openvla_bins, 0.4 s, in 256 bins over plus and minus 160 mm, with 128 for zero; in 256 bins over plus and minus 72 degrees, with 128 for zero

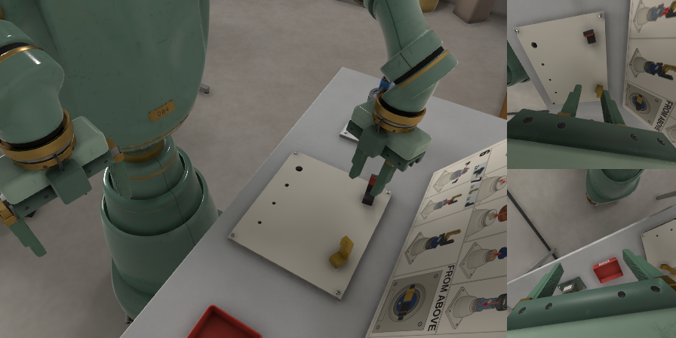R -216 59 496, 0 67 74, 70 -53 48, 110. L 188 17 651, -12 72 68, 60 60 -53, 37. Base. Camera 635, 0 -67 -74

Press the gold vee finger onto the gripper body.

128 128 128 128 128 128 255 108 187 119 135 141 127 92 128 128 128
